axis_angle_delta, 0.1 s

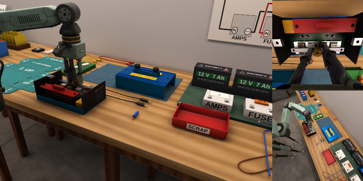R 571 -4 876, 0 0 -100, 2 100 0, 32. Base. Camera 9 -541 1209, 80 39 -45, 45 -89 3

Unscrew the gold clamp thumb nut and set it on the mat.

position: 0.0 0.0 0.0; rotation: 0.00 0.00 -1.00 26.0; gripper: 0.0
base: 0.0 0.0 0.0
